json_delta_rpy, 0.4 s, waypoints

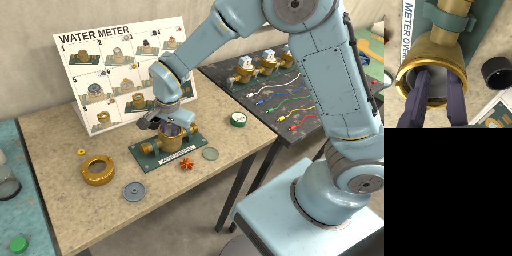R 459 262 67, 0 0 -100, 86 50 0, 22. Camera 27 544 579, 54 -48 -69, -58 -81 11

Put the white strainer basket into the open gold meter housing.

{"arm": {"position": {"x": 1.4, "y": 0.0, "z": -2.2}, "rotation": {"roll": 1.9, "pitch": -3.4, "yaw": -0.1}, "grip": 0.26}}
